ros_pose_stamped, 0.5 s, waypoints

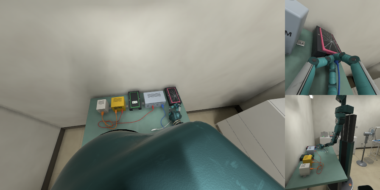R 203 -502 43, 58 -80 -16, -80 -59 10, 0, tips 0 -2 149, 10 6 151, -8 5 150. Base. Head -38 57. Camera 84 -42 783, 43 -34 -84, -61 -79 0
pose: {position: {x: 0.2034, y: -0.5017, z: 0.0426}, orientation: {x: 0.694, y: -0.311, z: 0.561, w: 0.326}}
gripper: {position: 0.0000}
thumb: {thumb_x: 0.0000, thumb_y: -0.0022, thumb_z: 0.1490}
index: {index_x: 0.0102, index_y: 0.0059, index_z: 0.1506}
middle: {middle_x: -0.0085, middle_y: 0.0049, middle_z: 0.1498}
base: {forward: 0.0000, left: 0.0000, turn_left: 0.000}
head: {pan: -0.662, tilt: 0.995}

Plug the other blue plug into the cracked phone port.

pose: {position: {x: 0.2139, y: -0.5084, z: 0.0439}, orientation: {x: 0.695, y: -0.310, z: 0.561, w: 0.326}}
gripper: {position: 0.0111}
thumb: {thumb_x: 0.0000, thumb_y: 0.0122, thumb_z: 0.1394}
index: {index_x: -0.0129, index_y: -0.0072, index_z: 0.1337}
middle: {middle_x: 0.0133, middle_y: -0.0070, middle_z: 0.1340}
